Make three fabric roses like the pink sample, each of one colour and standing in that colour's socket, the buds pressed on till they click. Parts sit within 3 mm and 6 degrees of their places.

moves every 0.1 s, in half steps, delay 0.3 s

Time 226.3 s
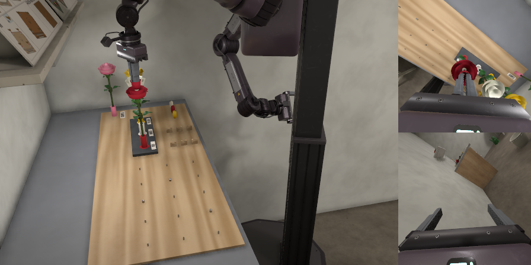C528 R610666621591518537509579440110e525598635 L443602534500600500434500575005e476507472

L504508500
L504510500
L504510502
L504506502
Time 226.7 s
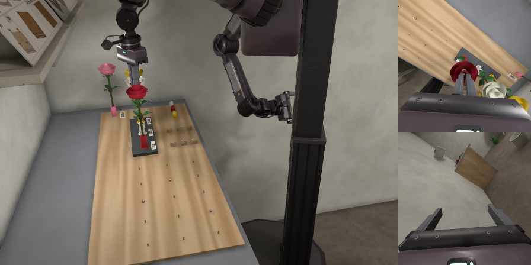C528 R610666621591518537509579440110e525598635 L443604534500600500434500575005e476508473

L504502502
hold
hold
L503498499500500500495
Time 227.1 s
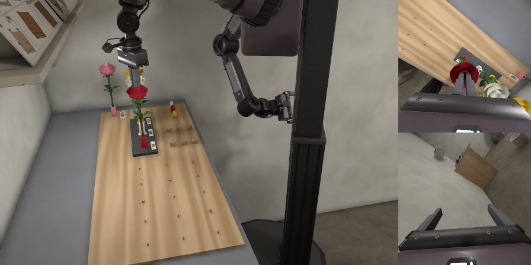C528 R610666621591518537509579440110e525598635 L443606535500600500434500575005e475509473

hold
hold
hold
L502496501
L504486502
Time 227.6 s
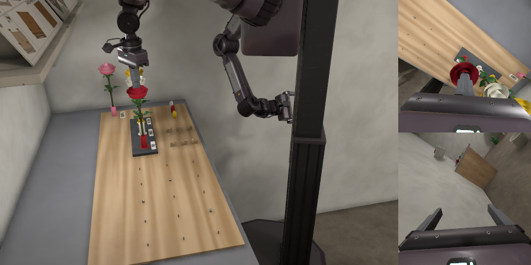C528 R610666621591518537509579440110e525598635 L443606534500600500434500575000e475509473

L504474502500500500528
L506470507
L510472517
L519476543500498500500
